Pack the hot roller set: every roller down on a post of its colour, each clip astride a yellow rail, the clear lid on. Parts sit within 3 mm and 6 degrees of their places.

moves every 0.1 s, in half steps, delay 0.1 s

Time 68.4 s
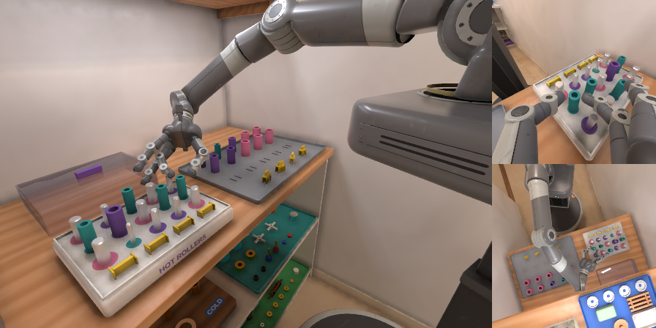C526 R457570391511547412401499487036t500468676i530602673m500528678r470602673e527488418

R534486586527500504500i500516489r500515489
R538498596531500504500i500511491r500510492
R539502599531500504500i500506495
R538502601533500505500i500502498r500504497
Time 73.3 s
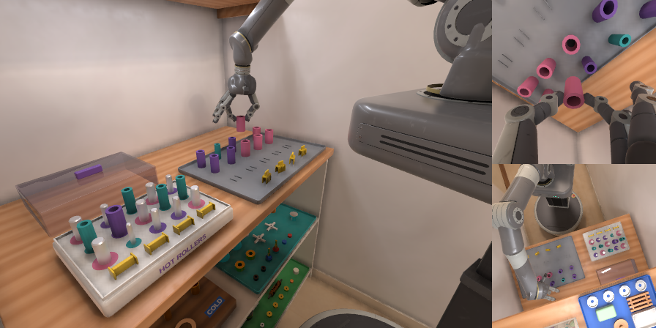C526 R493562493493598518401496487031t500471676i530606671m500525678r470603673e556443421

R450494403
R450494403i500496502r500497501
R449494400r500497501
R449494400r500497501e474476460
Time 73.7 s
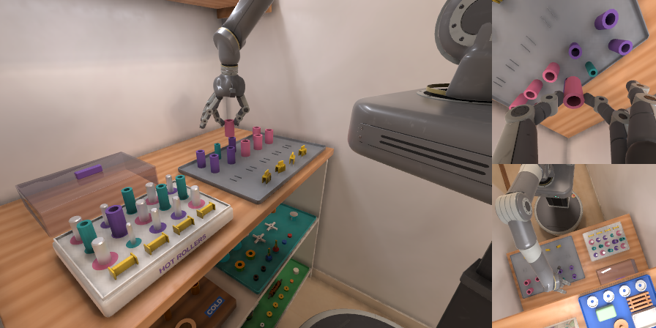C526 R484561474494598518401496487031t500471676i530601674m500525678r470598675e550434411

R449494400498500499500i500498501r500497501
R451494401
R450494403
R449494400
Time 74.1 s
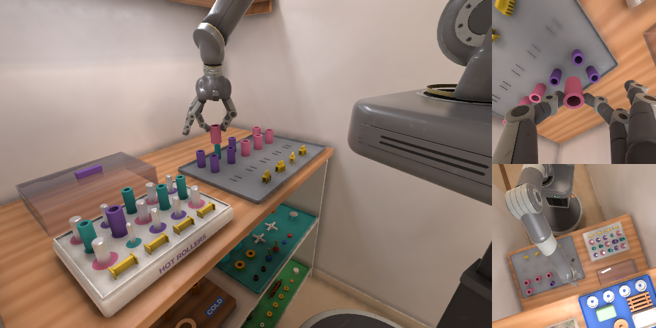C526 R472560449494598517401496487031t500471676i530598675m500525678r470595676e544429402

R449494400
R451494401
R450494403
R450494403
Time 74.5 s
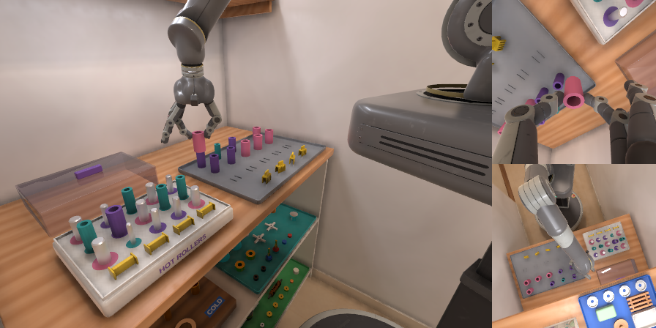C526 R461558427494598517401496487031t500471676i530598675m500525678r470594676e537426392

R451494401
R449494400
R449494400
R450494403
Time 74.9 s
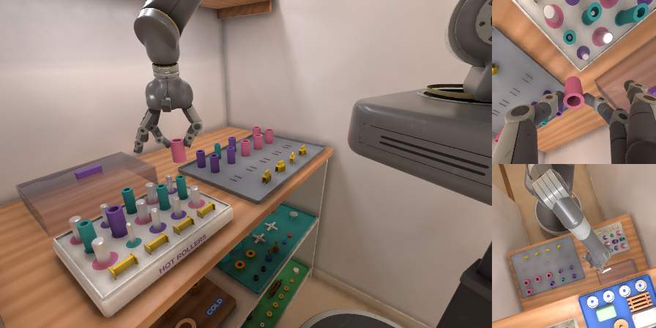C526 R450557405494598517401497487031t500471676i530598675m500525678r470594676e530426381

R452494404
R456498415
R465502430499500502500
R479504457
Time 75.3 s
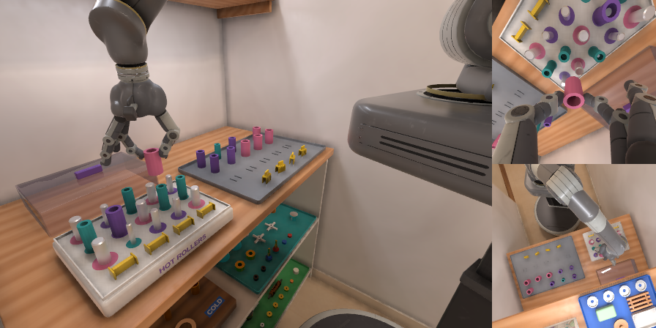C526 R441556387494598517401497487031t500471676i530598675m500525678r470594676e523428372

R490504479
R496502492
hold
hold
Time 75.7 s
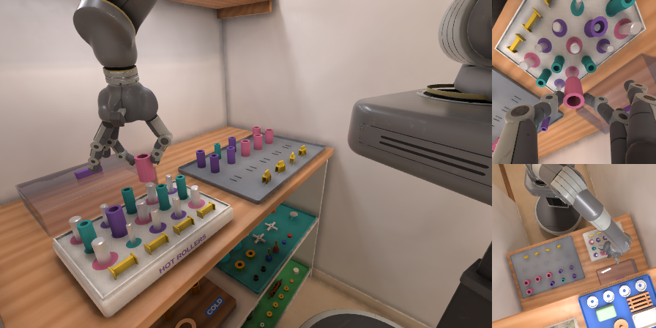C526 R438557381494598517401496487031t500471676i530598675m500525678r470594676e520429369

hold
R502504501
R502512504502500501500
R502520504
R502528501
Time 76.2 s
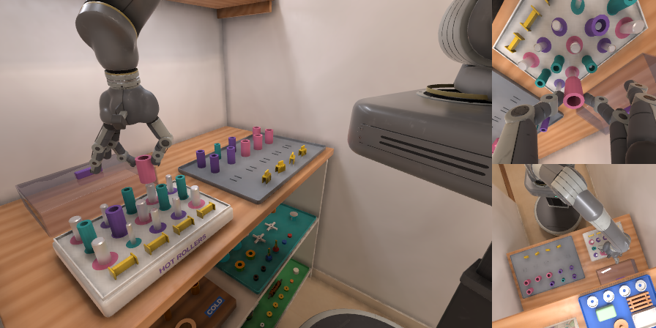C526 R438558381494598517401496487031t500471676i530598675m500525678r470594676e520430369

R501536498
R501542498
R498546499
R500544500
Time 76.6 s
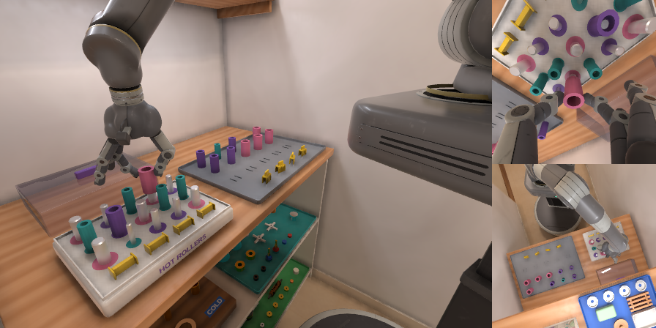C526 R438566381494598517401496487031t500471676i530598675m500525678r470594676e517433369

R500532500
R500518500
R500506500
hold
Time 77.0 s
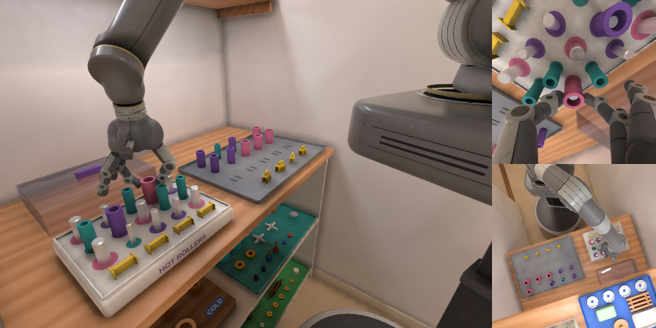C526 R438574381493598517401496487031t500471676i530598676m500525678r470594676e514437370

hold
R500502500t500507498m500489497
Rt500499500m500499500
R500502500t500498500m500501500
R502500501t500497500m500503500
R502490501t500497500m500504500
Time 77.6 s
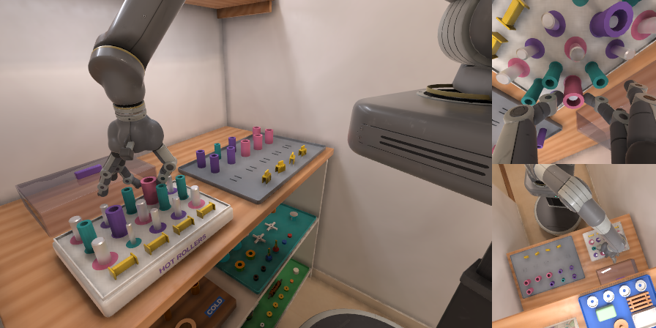C526 R438574381493598517401496487034t500469676i530598676m500527678r470594676e514438370

R502474501t500492500i500508496m500509500r500509496
R505458511t500494500i500516491r500519490
R508452527i500516490r500520489e526474518
R516466555i500511492m500502500r500516489
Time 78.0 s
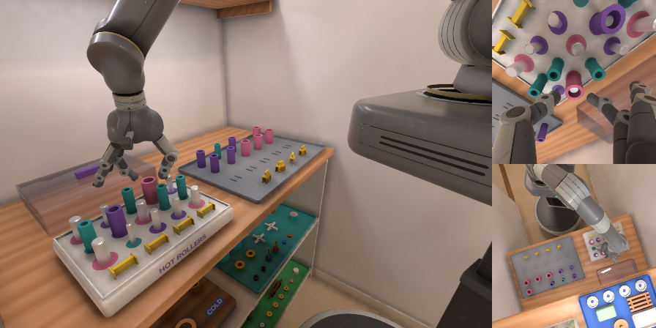C526 R438569382493598518401495487047t500464676i530605672m500534678r470603672e516434370

R522488578i500505496r500511491
R528506594i500506495r500505496
R530516602i500514489r500506495
R533518605
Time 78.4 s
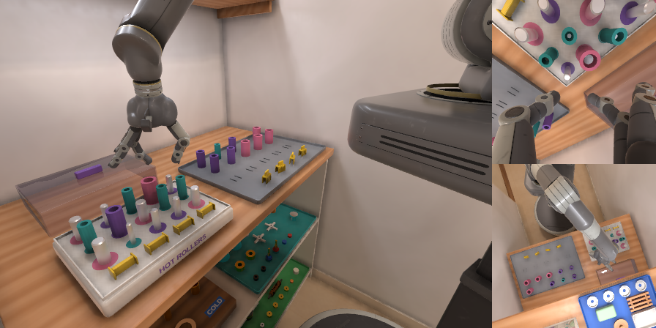C526 R443565400493598517401496487051t500462676i530613667m500536678r470618663e521432378

R533518605r500505496
R530518605500500500500i500504496r500505496
R533518605i500502498r500505496
R533518605
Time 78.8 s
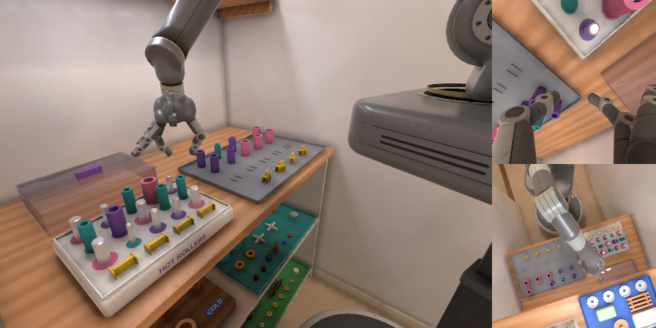C526 R449569421493598517401496487051t500462676i530624658m500536678r470622659e525436390

R531518603500500500500i500504496
R527520591i500504497
R523520576
R515514549i500502498
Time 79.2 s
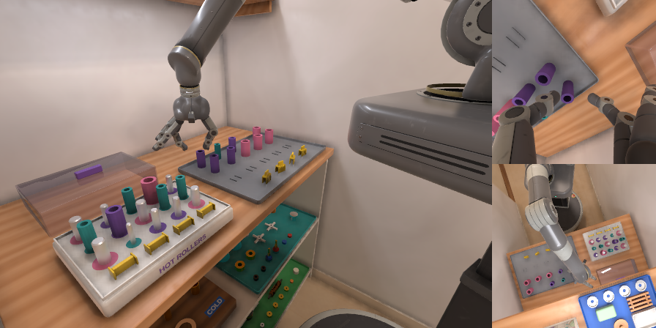C526 R456574445494598516401496487051t500462676i530624658m500536678r470624657e529442401

R509510526
R502504511
hold
hold
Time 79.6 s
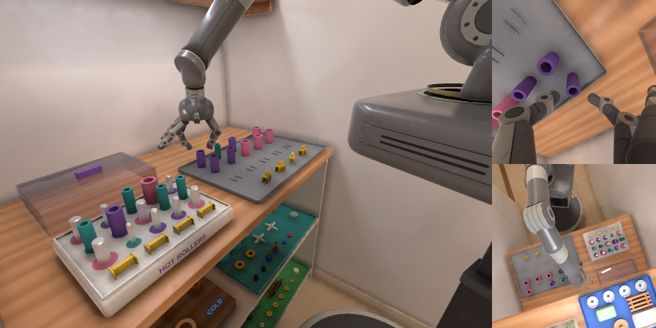C526 R458576450494598517401496487051t500462676i530625656m500536678r470625657e531445405

hold
hold
R501514498t500504500m500495500
R501528498499500497500t500505500
R501532498t500505500m500495500
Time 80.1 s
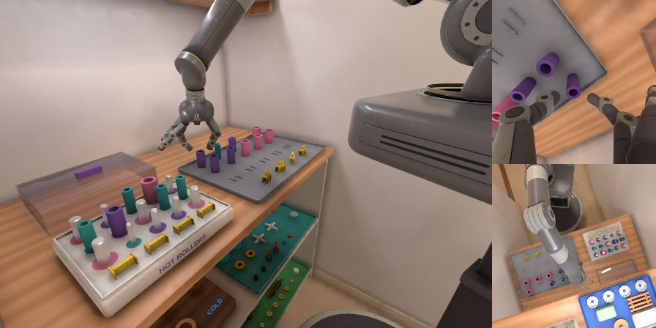C526 R458578450494598517401496487047t500463676i530625656m500534678r470625657e530445405

R500526500t500505500m500495500
R502516501t500505500m500495500
Rt500505500m500495500
Rt500505500m500495500
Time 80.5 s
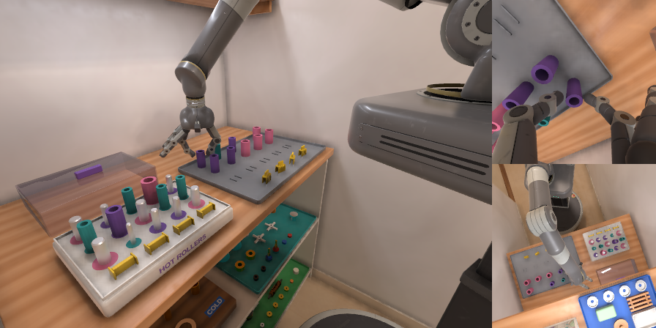C526 R458583450495598517401497487035t500469676i530625656m500528678r470625657e528449406

Rt500505500m500495500
Rt500505500m500495500
Rt500501500m500498500
Rt500504498i500497502m500492497r500498502
Rt500509497i500493506m500484494r500494505
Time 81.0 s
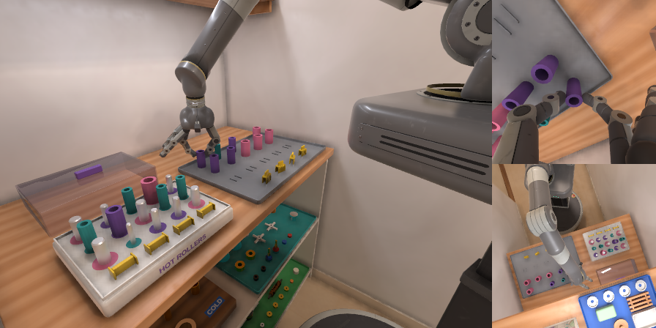C526 R458583450495598517401497487027t500474676i530625656m500524679r470625657e528449406

R500498500t500513495i500493506m500479491r500493506
R500486500i500492506m500480493r500492506
R499472497t500513496i500492506r500492506
R497452491i500492506r500492506
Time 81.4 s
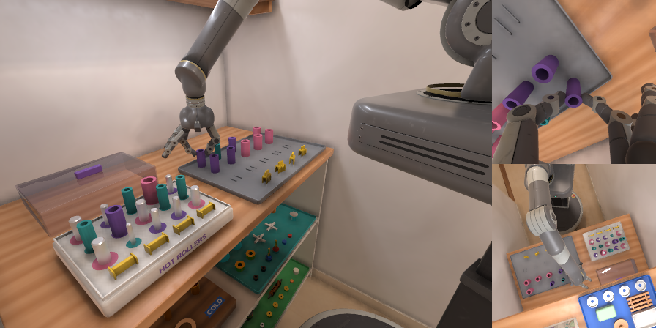C526 R458582450495598517401497487024t500474675i530618663m500522677r470618663e528449406

R492438480i500492505r500492505
R482440456i500492505r500492505
R471452432i500492505r500492505
R462464414i500492505r500492505
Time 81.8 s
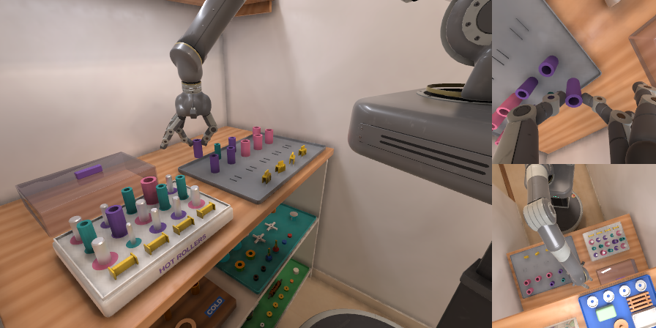C526 R456570445494598517401497487024t500475675i530607670m500522678r470608670e530441401

R460472405i500492504r500493504
R459476400e482482456
R459476400i500496502
R458474401i500496501r500498501
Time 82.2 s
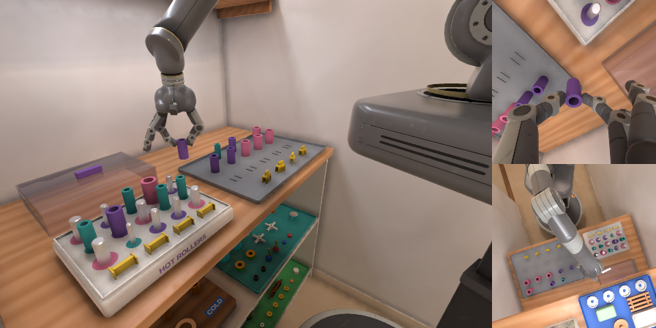C526 R449564427495598517401497487024t500475675i530599674m500522678r470600674e527435391

R458476399
R457476400
R458476401
R458474401
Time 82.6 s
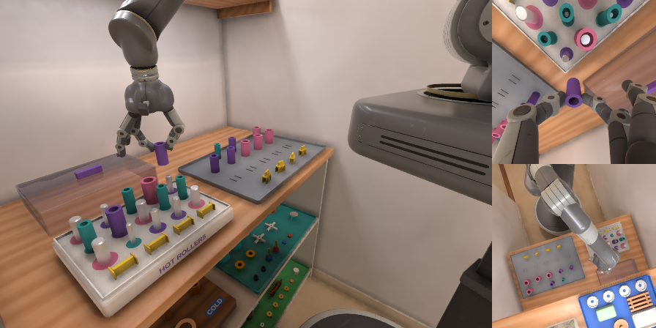C526 R438558403495598517401497487024t500475675i530594676m500522678r470598675e522433380

R458474399
R458476399
R458478401
R460480405
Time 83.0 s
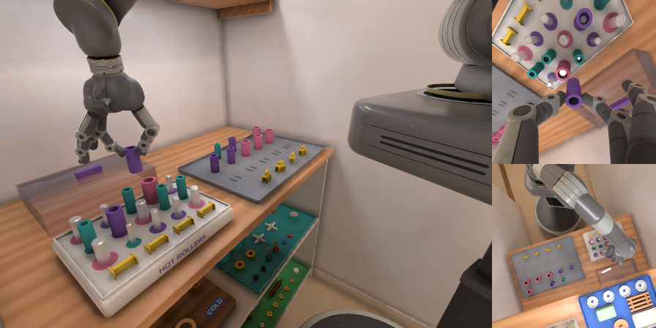C526 R429552380495598517401497487024t500475675i530594676m500522678r470598675e517433369

R463484412
R470504431
R481526453
R491536477
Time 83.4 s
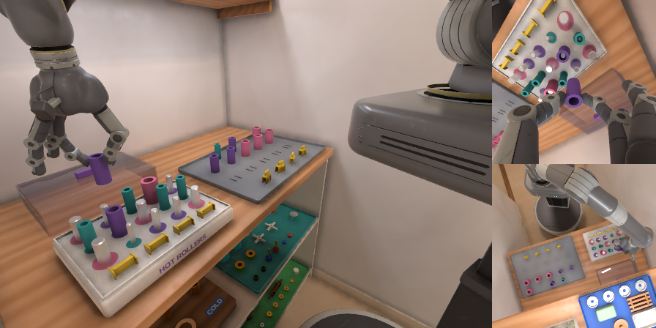C526 R422550361495598517401497487024t500475675i530594676m500522678r470598675e512436360

R497536493
R501524498
R502510501
R500502500
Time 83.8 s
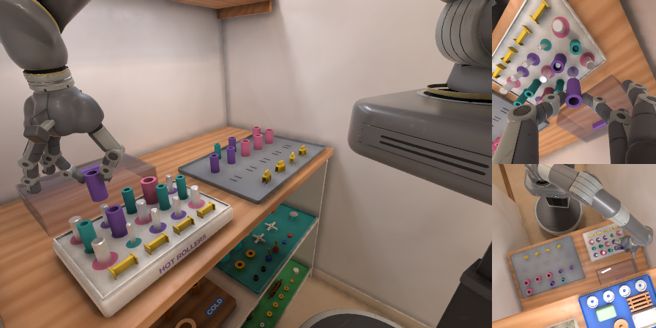C526 R420557358495598517401498487024t500475675i530594676m500522678r470598675e509440358

hold
hold
hold
R502506501
R503512499
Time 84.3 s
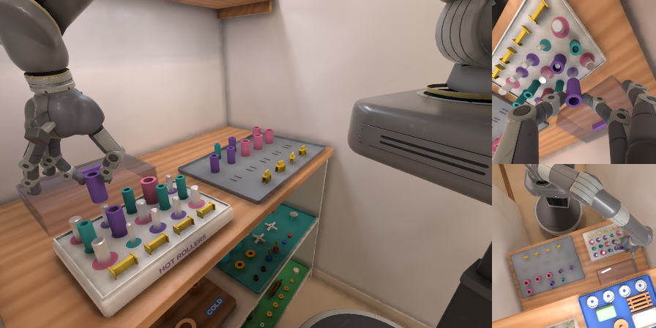C526 R420557358495598517401497487024t500475675i530594676m500522678r470598675e509440358

R503520499
R500526500
R500536500
R500544500501500503500
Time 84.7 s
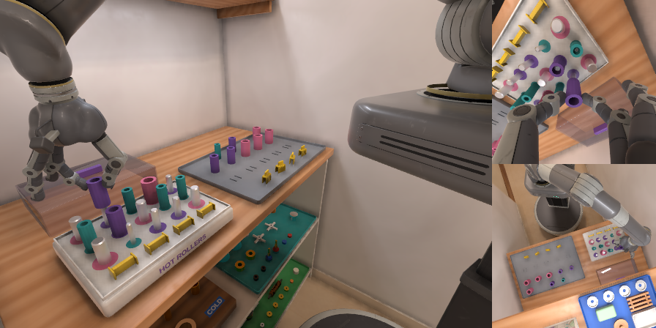C526 R421562358495598517401497487024t500475675i530594676m500522678r470598675e508442358

R502546501
R502542501
R502532501500500500500
R500518500
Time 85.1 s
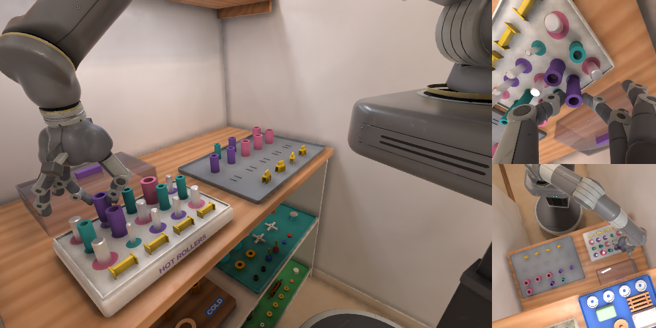C526 R421571358494598517401496487024t500475675i530594676m500522678r470598675e505447358

R500506500
hold
R500500500
hold
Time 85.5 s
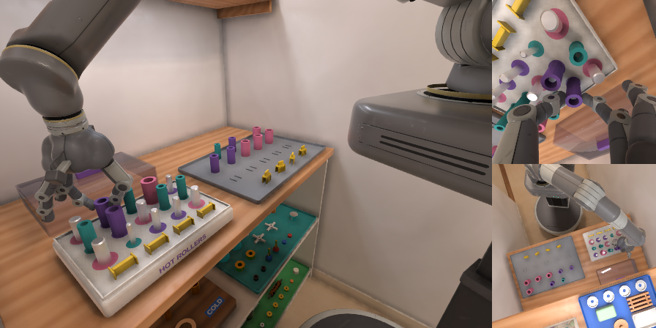C526 R421574358494598517401497487024t500475675i530594676m500522678r470598675e504448358

Rt500509497m500485495r500499500
Rt500503499m500495498
R500502500t500499500m500501500r500501500
Rt500498500m500502500r500501500
R500500500t500497500m500503500
R500488500t500496500m500504500
R502474501t500492500i500513493m500508500r500513492
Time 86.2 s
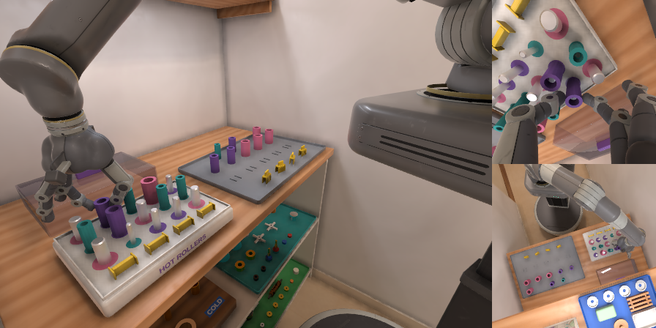C526 R420574358494598517401497487029t500472675i530594676m500525678r470598675e504449358

R506454509t500494500i500522488r500515491
R511444520500502500500r500516490
R521454543500504500500i500513492r500514490
R532476567500506500500i500510492r500511491e529470539
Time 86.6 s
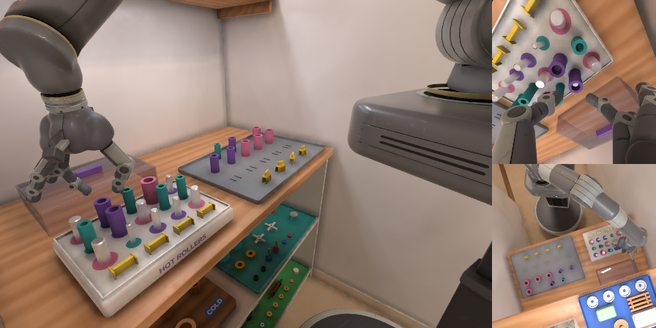C526 R421565360494598517401496487043t500466675i530613666m500532678r470612667e507443359

R541496589500506500500i500509493
R547508598499506502500r500505496
R549512599499506502500
R549512599500508500500
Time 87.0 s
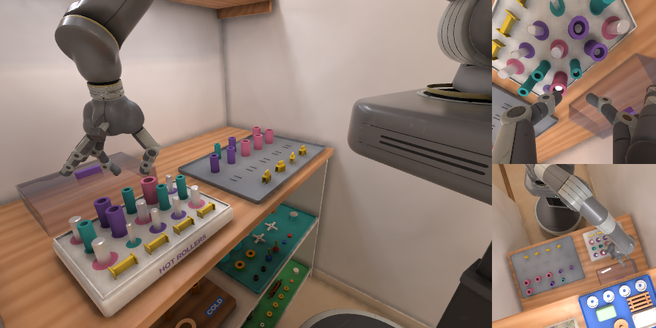C526 R431564381493598517400495492044t500466675i530624657m500533678r470622660e514437369

R548510600500508500500
R548510600499506502500
R549512599501506503500
R549512599501508503500
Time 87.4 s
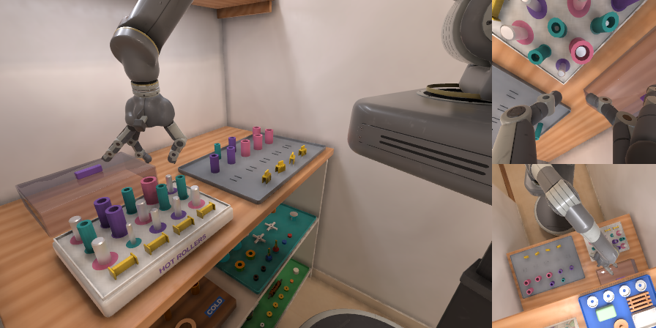C526 R440566400493598517400494497044t500466675i530625657m500533678r470625657e520434379

R546510599499508502500
R548512600500508500500
R548512600502506501500
R547512598501506503500
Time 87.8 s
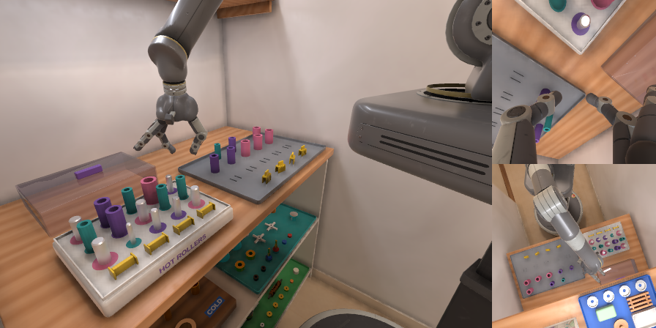C526 R452569425493598518400493503044t500466675i530625657m500533678r470625657e526435390

R549512599501508503500
R549512601501508503500
R548510600501506503500
R547512598499506502500
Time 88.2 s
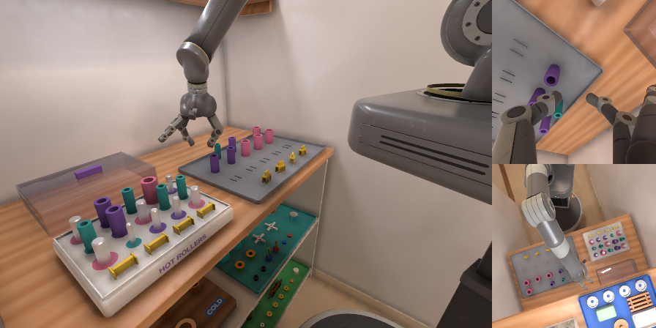C526 R462571447492598518401491508044t500466675i530625657m500533678r470625657e532437400

R543512590502506501500
R538514576502506501500
R526512551
R516510530502502501500
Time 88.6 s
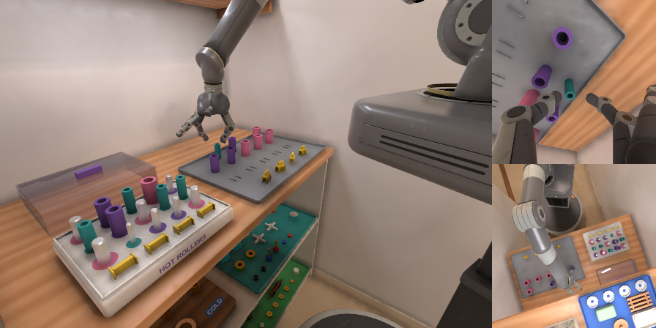C526 R471574465492598518401490512044t500466675i530625657m500533678r470625657e538442410

R507506512
R501500503
hold
hold
